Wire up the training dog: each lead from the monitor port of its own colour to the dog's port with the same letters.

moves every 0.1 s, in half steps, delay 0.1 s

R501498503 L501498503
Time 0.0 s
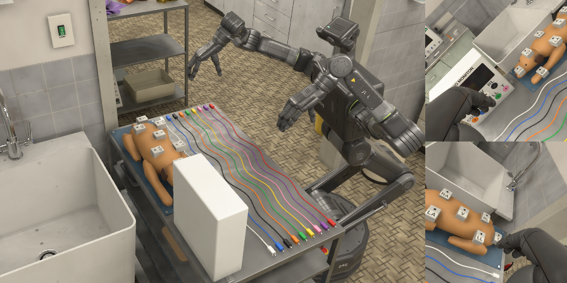C537 R502711641500600500405500469096t515488623i521606624m504606625r487607622l472604602e547704713 L575700549500600501595500531096t515512623i521394624m504394625r487393622l472396602e656697528

B502502505
B507507519
B513515537
B518521552
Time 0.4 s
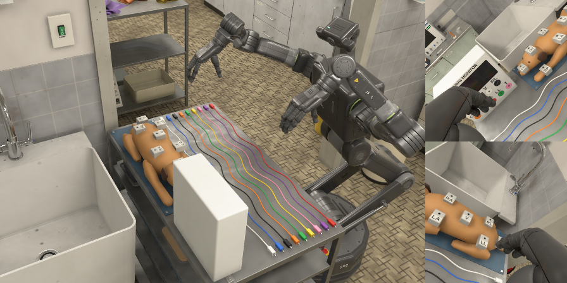C537 R501711631500600500407500464096t515488623i521606624m504606625r487607622l472604602e542704703 L580699543500600500593500536096t515512623i521394624m504394625r487393622l472396602e661697525

L502502489 B521525561
B521526564
B520525560
B516520548
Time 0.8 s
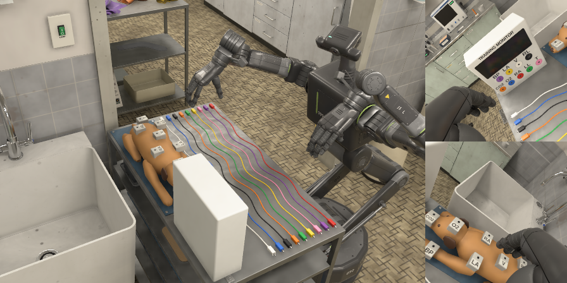C537 R505711587500600501415501447096t515488623i521606624m504606625r487607622l472604602e532704668 L598700515500600501585499553096t515512623i521394624m504394625r487393622l472396602e681697515

B512514535
B505506517
hold
L498496510
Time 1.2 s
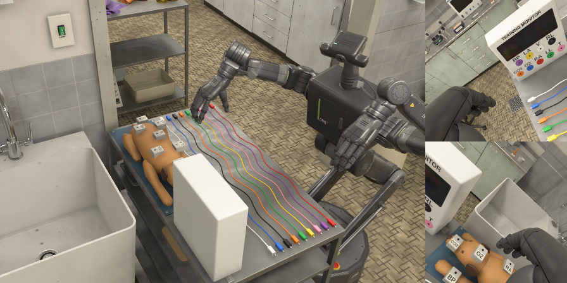C537 R508711574500600501419500442096t515488623i521606624m504606625r487607622l472604602e530704656 L606700508500600501581500558096t515512623i521394624m504394625r487393622l472396602e689697512

hold
hold
R503500495
hold
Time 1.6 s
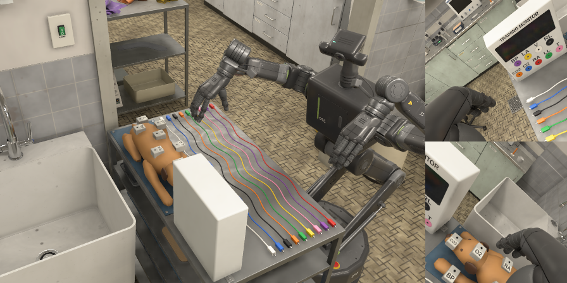C537 R509711574500600500419500442096t515488623i521606624m504606625r487607622l472604602e530704656 L606700508500600501581499558096t515512623i521394624m504394625r487393622l472396602e689697513

hold
hold
hold
hold
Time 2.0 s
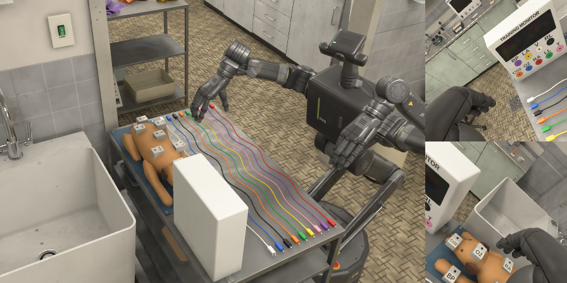C537 R509711574500600500419500442096t515488623i521606624m504606625r487607622l472604602e530704656 L606700509500600501581500558096t515512623i521394624m504394625r487393622l472396602e689697512

hold
R500500503 L500500503
R500502503e500496503 L500500503e506494500
Re502490506 L500500503e510486502
Re504484510 Le515478502
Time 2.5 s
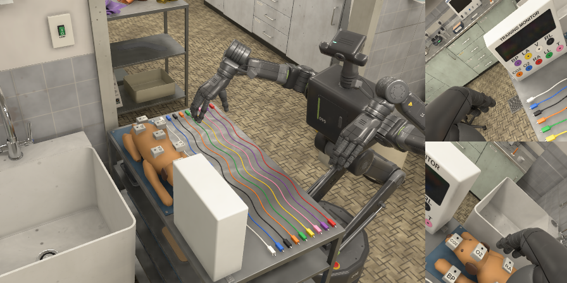C537 R508711574500600500419500442096t515488623i521606624m504606625r487607622l472604602e530703657 L606700508500600501581499558096t515512623i521394624m504394625r487393622l472396602e690696513

Re504484510 Le515478502
Re504480510 Le515474502
Re504482510 Le515474502
R500498503e504480510 L500496503e517472504
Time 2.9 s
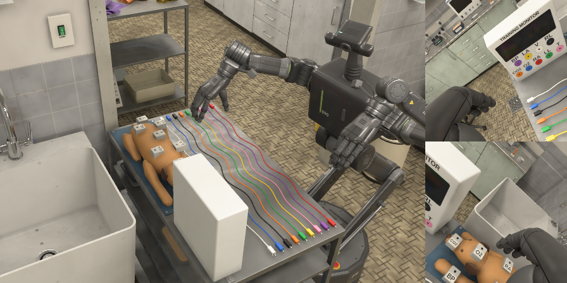C537 R509711574500600500419500442096t515488623i521606624m504606625r487607622l472604602e531699659 L606700508500600501581500558096t515512623i521394624m504394625r487393622l472396602e694691513

Re505482509 Le514476504
Re504486507 Le510482502
R500496503 L500496503
hold
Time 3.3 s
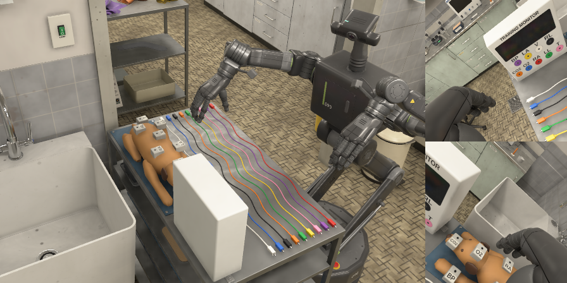C537 R509711574500600500419500442096t515488623i521606624m504606625r487607622l472604602e532696661 L606700508500600501581500558096t515512623i521394624m504394625r487393622l472396602e696687514

hold
hold
hold
hold
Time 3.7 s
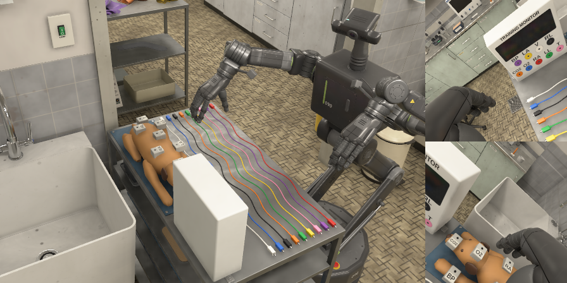C537 R508711574500600500419500442096t515488623i521606624m504606625r487607622l472604602e532696660 L606700508500600501581499558096t515512623i521394624m504394625r487393622l472396602e696687514

hold
E494503
E474514
E447528
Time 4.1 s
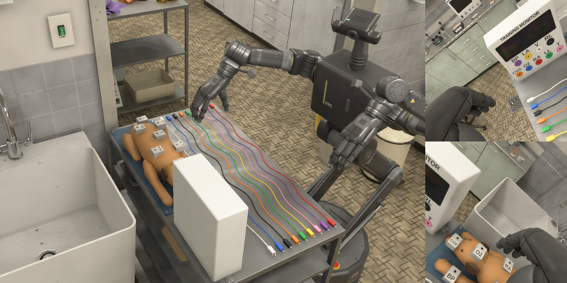C537 R509711574500600500419500442096t515488623i521606624m504606625r487607622l472604602e532696660 L606700508500600501581500558096t515512623i521394624m504394625r487393622l472396602e696687514

E427539
E428539
E450527
hold
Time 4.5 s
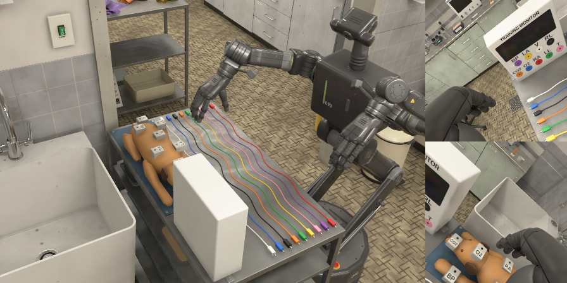C537 R509711574500600500419500442096t515488623i521606624m504606625r487607622l472604602e532696660 L606700508500600501581500558096t515512623i521394624m504394625r487393622l472396602e696687514

hold
hold
hold
hold
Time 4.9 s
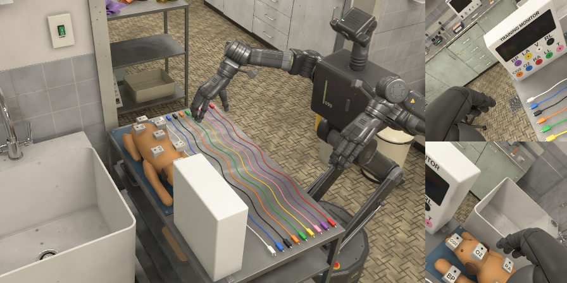C537 R509711574500600500419500442096t515488623i521606624m504606625r487607622l472604602e532696660 L606700508500600501581500558096t515512623i521394624m504394625r487393622l472396602e696687514

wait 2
Li499500500m500507500r500502500
Li497500500m500533494r500520501l501508504
Li495500500m501556473r501552487l503537506
Li495500500m502551457r502563458l507561486
Lm502528460r502543447l506554460
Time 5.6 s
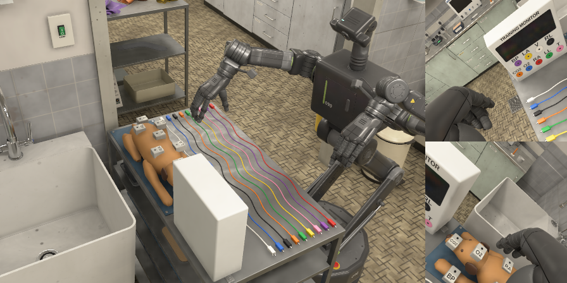C537 R509711574500600500419500442096t515488623i521606624m504606625r487607622l472604602e532696660 L606700508500600501581500558075t515512623i517395624m505448601r488445608l474434608e696687514

Lr502515460l505528455
Lm501503491r501501486l501504473
Lm500501495r500500498l500500491
Lm500500496r500500498
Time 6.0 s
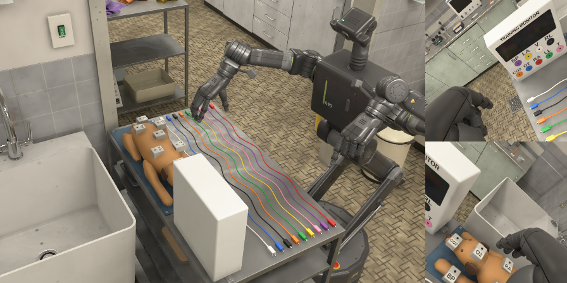C537 R509711574500600500419500442096t515488623i521606624m504606625r487607622l472604602e532696660 L606700508500600501581500558071t515512623i515395624m506457577r490460570l479461563e696687514

Rm500499500 Lr500499497l500500498
Ri498500500m500485500r500492501l500499501
Ri496500500m500453485r500462496l502480507 Lr500500498l500500498
Ri495500500m501445465r502437471l505448498 Ll500500498
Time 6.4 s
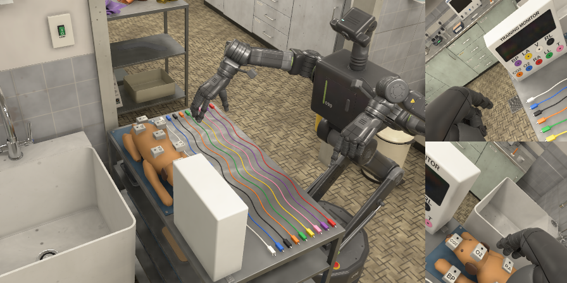C537 R509711574500600500419500442093t515488623i519606624m504586624r487594623l472600605e532696660 L606700508500600501581500558072t515512623i515395624m506456574r490460567l479461561e696687514

Rm502458453r502446450l507437471
Ri498500500m502482464r502473451l505458452
Rr501495472
Rm501498494l500500482
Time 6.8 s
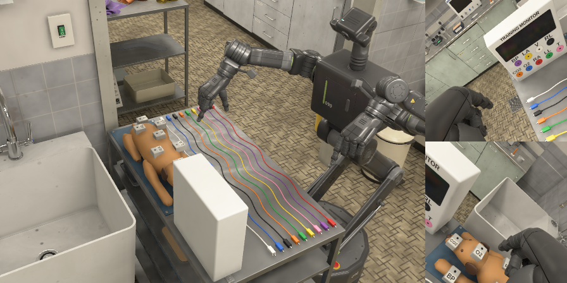C537 R509711574500600500419500442072t515488623i516605624m506544576r490540569l478538565e532696660 L606700508500600501581500558072t515512623i515395624m506456574r490460566l478461560e696687514

hold
Rm500500499r500500499l501500498
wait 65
R491508520504500502500t500505501i500496501 L491510500495500497500t500495502i500510502
R478520540509500505500t500510501i500490501 L478526495489502494500t500490502i500516502
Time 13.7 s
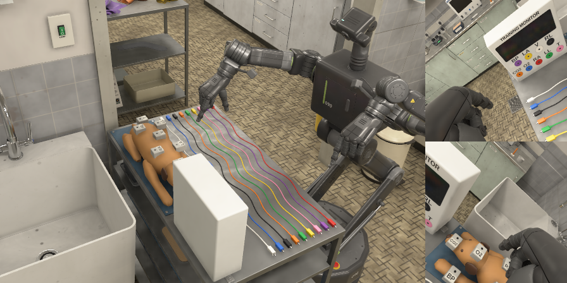C537 R509711574500600500419500442072t515488623i516605624m506544574r490540567l479539560e531696661 L606700508500600501581500558072t515512623i515395624m506456574r490460566l478461560e695687514

R462536566515502510500t500512501i500489501 L461544488485502490500t500489501i500516501
R452544579518502512500t500513500i500487500 L451556485482502488500t500488500i500511500e463490493
R448550588520502513500t500513500i500487500 L449562481480502487500t500490500i500511500e455488494
R448552590522502514500t500513500i500487500 L449564481478504486500t500489500i500512500e451492494
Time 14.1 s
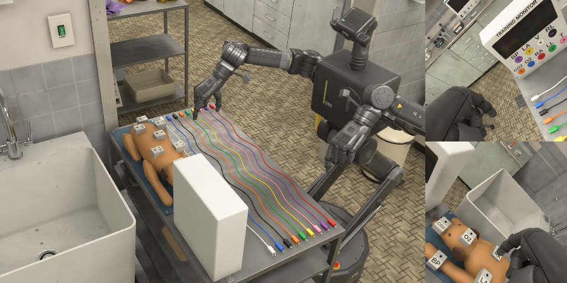C537 R500719588493599511418501442049t515503624i516590625m506544574r490540567l479539560e529699672 L598710505508599490582500557048t515498625i515413625m506456574r490460566l478461560e688685512

R450552587522502514500t500514500i500487500 L449564481478502486500t500489500i500511500e444496494
R449552589523502512500t500512500i500488500 L448566478477502488500t500490500i500512500e438496496
R448550588523502512500t500510500i500488500 L448564478477502488500t500490500i500512500
R448550588522502514500t500508500i500489500 L450564479477504488500t500491500i500506500
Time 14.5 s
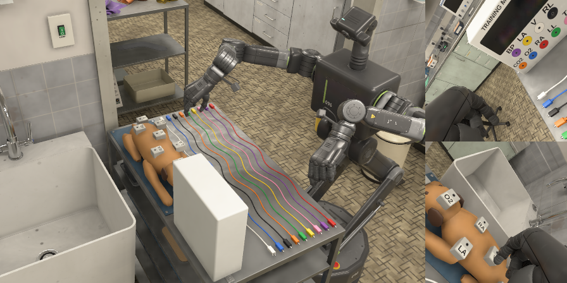C537 R489730606484595527417502444026t515518624i516574625m506544574r490540567l479539560e528703684 L588724500517595475583500556028t515486625i515428626m506456574r490460566l478461560e676684512

R450552587522502514500t500509500i500496500 L449564481478504486500t500491500i500505500
R450552587522502514500t500503500i499496500 L449566481478502486500t500490500
R449550589522502514500t500503500 L448564478477502488500t500494499i501510498m500500499r500500499l501500499
R449552589522502514500t500502499i500496499r500500499 L448566478477502488500t500499500i500501500m499500500r500499500e424512511
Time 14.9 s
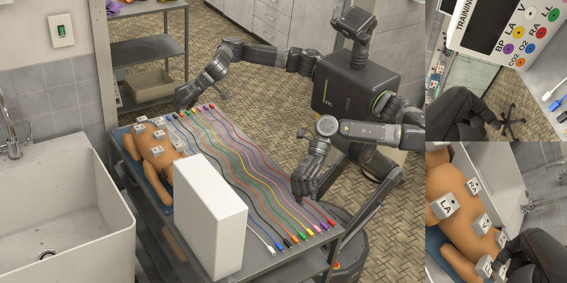C537 R478740624476588541416502445014t515526624i515567625m506544574r490540567l479539560e529708695 L577737495526588460584499554014t515475625i515435626m506456574r490460566l478461560e661687512

R449550589520502513500t501514496i502486496m500500498r500501498l500501498 L450566479478502486500t500498499i500502499m500500501
R448552588522502514500t500502500i500498500m499500500r500501500l500501500 L450566479478504486500t500498500i499496501m500500501r500500501
R448550586522502514500t501511497i502490497m500500499r500500499l500500499 L451564478477504488500
R451552585522502514500t499495502i499507502m500500501r500500501l500500501 L452564476477504488500
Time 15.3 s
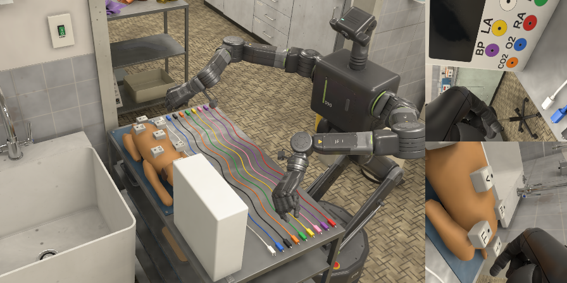C537 R467751643468578554415503447003t516533623i516559624m506544573r490541565l479539559e532712704 L567750490534578447585499553010t515472624i515437625m506456575r490460566l479461559e645691515

R451552585520502513500 L456566480480502487500i500499500l500500501
R453554581522502514500t499493502m500500501 L461564483480502487500e429538530
R462560561522502514500 L476562489477504488500e440540526
R476566535519502515500 L487554495477504488500e454546521
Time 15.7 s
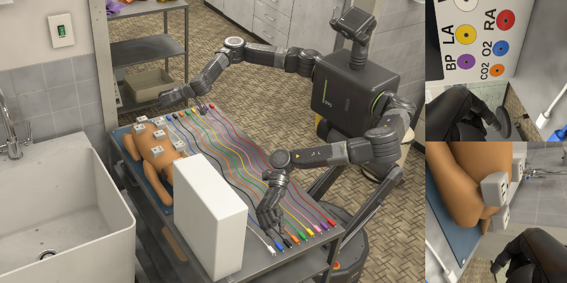C537 R457762660463565566414503449009t515530624i516564625m506544574r490540566l479539560e533716709 L558764485540565436586498552010t515471624i515436626m506456575r490460566l479461560e631699521

R491558513517500511500 L496546498483502489500e470546513
R499540502513500509500 L499532497488502493500e482536508
R504520497 L503516499e492524502
R503504499
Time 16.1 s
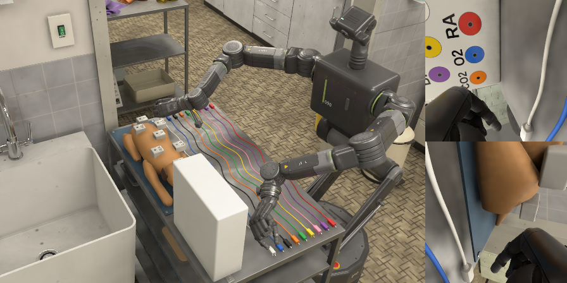C537 R454773663459555573414502449010t515529624i516564625m506544574r490540566l479539560e533720706 L556772484543555428586498550010t515471624i515435626m506456575r490460566l479461560e627707522

L504496502500500500500
hold
hold
hold
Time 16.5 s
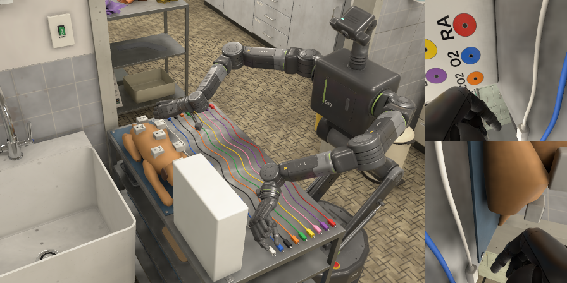C537 R454773663459555573414502450010t515529624i516564625m506544574r490540566l479539560e532720706 L557772485543554428587498550010t515471624i515435626m506456575r490460566l479461560e627707522

hold
R505494498 L505498498
L506498497
hold
R503496499
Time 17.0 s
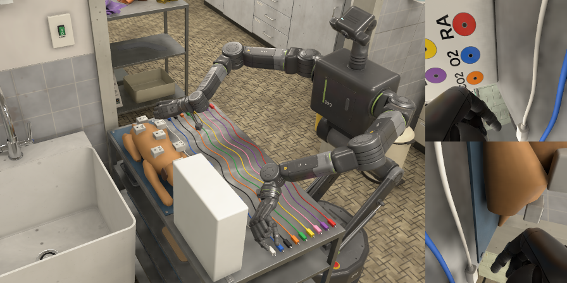C537 R454773663459555573414502449010t515529624i516564625m506544574r490540566l479539560e533720706 L557772484543555428587498550010t515471624i515435626m506456575r490460566l479461560e627707522

hold
R503496499
R503498499 L502500501
R505504496502502501500 L500506504
R507512495 L499514506500498500500
R508518493 L498522508
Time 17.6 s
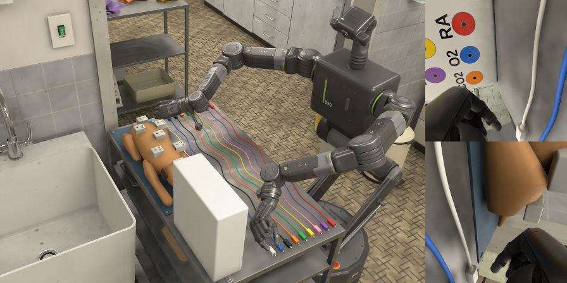C537 R455773663459555573413502450010t515529624i516564625m506544574r490540566l479539560e532721705 L557773485543555428586498550010t515471624i515435626m506456575r490460566l479461560e626708523

R506520494500502500500 L499524506500496500500
R505520496 L500522504
R503516499502502501500t500505500i500496500e496500486 L501518503t499495500i500505500
R502510501 L503510499
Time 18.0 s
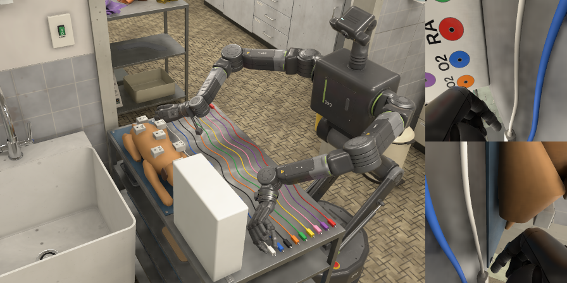C537 R455778662460554574413502451010t515529624i515564625m506544574r490540566l479539560e532722703 L556778486545554429585498552010t515471624i515436626m506456575r490460566l479461560e624712524

Rt500505500i500496500 L503504499t500495500i501506500
Rt500504500i500496500 L503502499t501496500i501506500
R503498499t500499500i500495500 Lt501500500i500503500
Rt501510497i502490497m500500499r500500499l500500499 Lt501489497i501511496m500500498r500500499l500499499
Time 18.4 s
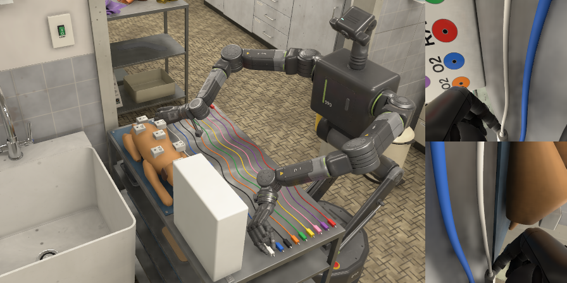C537 R455779662460554574413502451003t515534625i515560626m506544574r490540566l479539560e531722702 L556780486545554429585498552003t515467625i516441626m506456575r490460566l479461560e624712524

Rt503522491i504479491m500500497r500500497l500500497 Lt503476490i504523489m500500497r500500497l500500497
Rt504534484i506471484l501500497 Lt504466484i506531483m500500497l501500497
Rm500500497r500500497 Lt505468485i506530484m500500497r500500497l501500497
Ri505470484m500500497r500500497l501501498 Lt505469485i505531483m500500497r500500497l501499497
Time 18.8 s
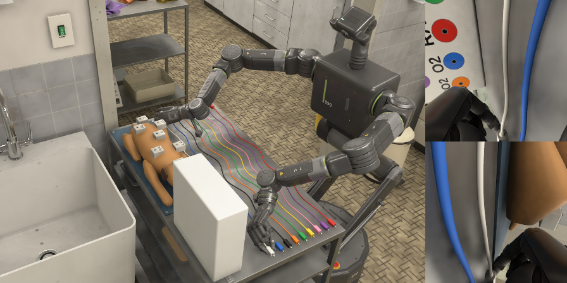C537 R455779662460554574413502451000t514535624i516558625m506544572r490540563l479539557e531722702 L556780486545554429585498552000t514465624i517443625m506456572r490460564l479461557e624712524

Rm500500497l501501498 Lm500500497r500500497
R503494499t506532485m500500497r500500497l500500498 L503496499t506469485m500500497r500500497l500500498
R503488499m500500497r500500497l500500498 L503490499m500500497r500500497l500500498
R503478499497500501500 L503480499
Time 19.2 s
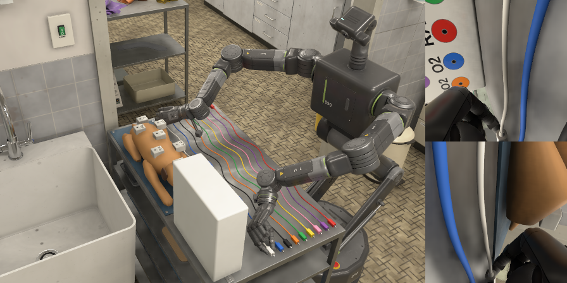C537 R455779662460554574413502451000t514536624i517558625m506544568r490540560l479540555e531722702 L556780486545554429585498552000t514465624i516443625m506456568r490460560l479460554e624712524

R502462501492502498500m500500497r500501497l500501498 L504466500498506499500m500500497r500499497l500499498
R503450499486506497500 L504456502497514496500
R502440492477510496500m500500497l500501498 L500448509498524492500e523458487
R503440481469512494500 L497450519499530490500t506469485m500499498r499499499l500499499e524450490
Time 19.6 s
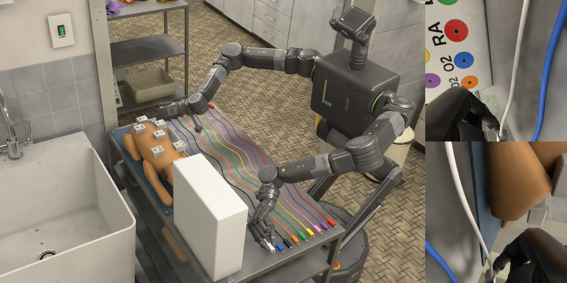C537 R455772661463559571411500453000t514536624i517558625m506544565r490541557l478541552e532719705 L556773486541553426589497546000t514465624i516443625m506456565r491459557l479459552e627706522

R502440467463514493500m500501498r500501499 L490452531499534490500
R504446455463514493500 L486458542497534489500
R505448446463514493500 L479460550497536489500m500500499r500498499
R505450446464514494500t506532485r499501499 L478462552499536490500
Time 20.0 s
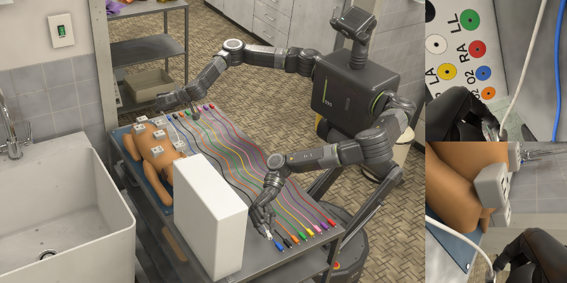C537 R456762653472577557407494463001t514536624i517558625m506545563r490542556l478541551e531715703 L552764493526549417597490524001t514465624i516443625m506455563r490459557l478459551e631698521

R505448446464514494500 L478460552499536490500
R506448447463512493500 L478460552497534489500
R506450447463512493500 L478462552497534489500e504466509
R506450447462514495500 L478462552499536490500e507462508
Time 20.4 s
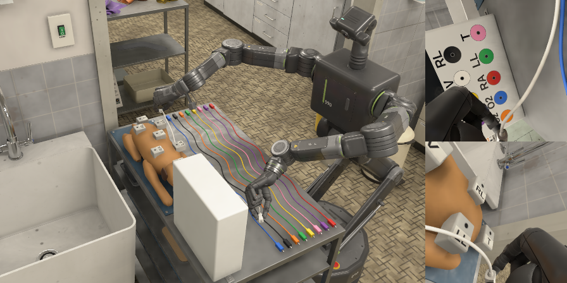C537 R457753642481591537404490474001t514536624i517558625m506545563r490543556l478541551e530712698 L547756504507546411599483500001t514465624i516443625m507455563r490457556l478459551e633691521

R506450447462514495500 L478460552499536490500
R506452447463514493500 L479464550499536490500
R506450447463514493500 L476462548497536489500
R506452447464514494500t507532485 L473466540497536489500
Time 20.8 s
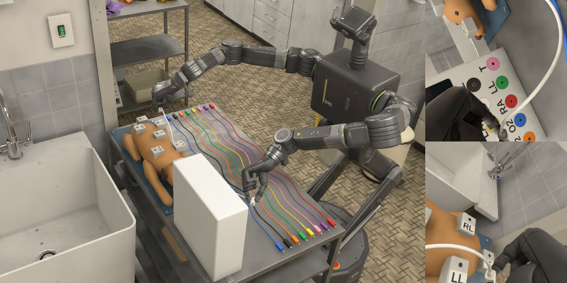C537 R457743630487598513401489487001t514536624i517558625m506545563r490543556l478541551e529710693 L541748514488545411594476475001t514465624i516443625m507455563r490457556l478459551e634685523

R506452447464514494500 L466478525499536490500
R507454445463512493500 L460492506499536490500t507469485
R506466447463512493500 L464506487499536490500
R505482448463514493500 L471516477497534489500
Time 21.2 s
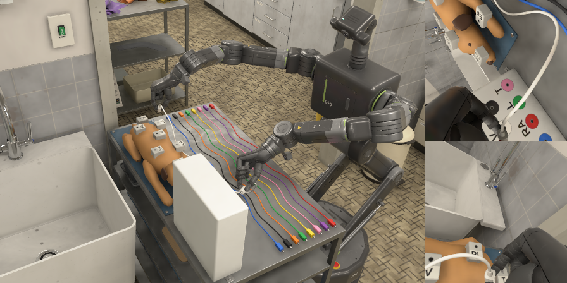C537 R458734618492599488400492499001t516536624i517558625m506545563r490543556l478541551e528709689 L532745519469545416582468453001t515465624i516443625m507455563r490457556l478459551e634684523

R503504456463514493500 L478520470497536489500e506518489
R501522464462514495500 L479520468499536490500e505526487
R501534473464514494500 L482518467499536490500e500528488
R501534478464512494500 L481516469497534489500e489518499
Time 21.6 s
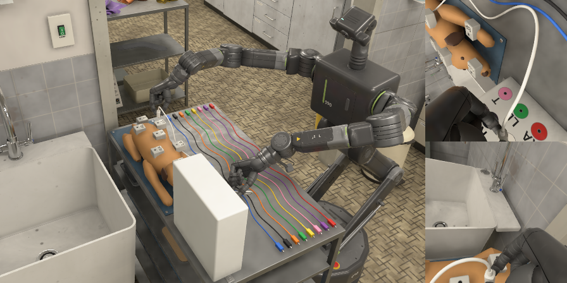C537 R458737608494593464401498510001t516536624i517558625m506545563r490543556l478541551e528714689 L526750513453546425566462435001t515465624i516443625m507455563r490457556l478459551e635688521

R500532484471510495500 L485514473498530492500e489520499
R501524489477508496500 L487508482498522495500e493524496
R502514492486506497500 L494506490499514497500e494524494
hold
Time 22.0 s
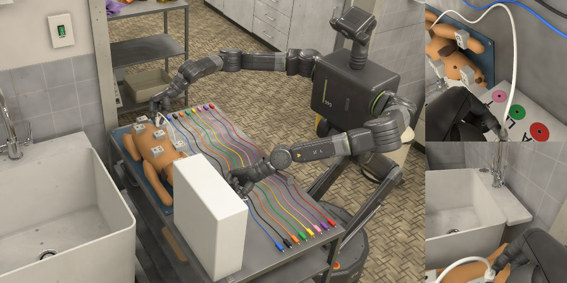C537 R458743605494585447402504517001t516536624i517558625m506545563r490543556l478541551e529719691 L522753508442548434551458425001t516465624i516443625m507455563r490457556l478459551e634691521

hold
hold
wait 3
L504498502
hold
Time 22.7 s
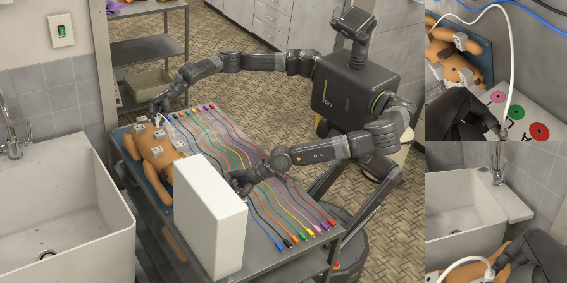C537 R458743604494584446402504518001t516536624i517558625m506545563r490543556l478541551e529719691 L522753508441548435550458424001t516465624i516443625m507455563r490457556l478459551e634691521

hold
R502498496 L498496499501504498500
R500500491501500503500 L494494494501506498500
R500504484 L491496491501506498500
